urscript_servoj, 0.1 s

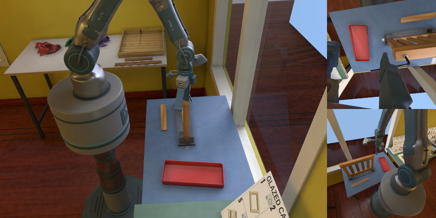R joints 2 31 126 1 23 21, 462 -12 358, 1 1 -100, 41 91 1, 90. Torso joints 405. Camera 381 -1001 1119, -2 77 -64, 100 -2 -6
servoj([0.0317, 0.5475, 2.1916, 0.0238, 0.3951, 0.3681])
rq_move(0)
set_torso([0.405])

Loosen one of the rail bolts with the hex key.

servoj([-0.0083, 0.6020, 2.0656, 0.0044, 0.4609, 0.5395])
